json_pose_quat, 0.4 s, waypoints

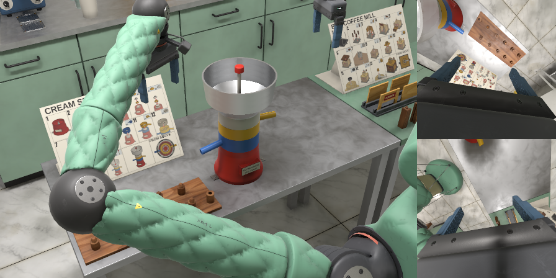R 670 -186 443, -1 0 -100, 98 -20 -1, 110. L 674 367 429, 1 -1 -100, -41 91 -1, 110. Base. Camera -320 736 1046, 71 -36 -60, -48 -88 -3
{"right": {"position": [0.670, -0.186, 0.443], "rotation": [0.002, -0.775, -0.632, 0.002], "gripper": 0.110}, "left": {"position": [0.674, 0.367, 0.429], "rotation": [0.003, -0.209, 0.978, -0.004], "gripper": 0.110}, "base": [0.000, 0.000, 0.000]}

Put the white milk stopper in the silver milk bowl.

{"right": {"position": [0.670, -0.187, 0.442], "rotation": [0.003, -0.775, -0.632, 0.002]}, "left": {"position": [0.674, 0.370, 0.425], "rotation": [0.002, -0.209, 0.978, -0.002]}}
